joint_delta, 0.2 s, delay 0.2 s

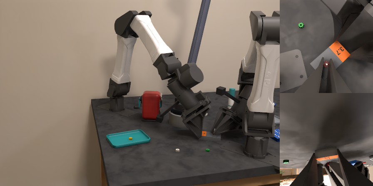R joints 82 14 119 11 68 -27, 72 113 17, -30 58 -76, -90 -45 1, 39. L joints 149 -7 149 60 119 -52, 49 160 30, 54 -25 -81, -44 -90 -2, 11. Camera 841 527 392, -72 -64 -27, -66 75 1

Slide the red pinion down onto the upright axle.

R500500500500500500490 L500498501503498500515
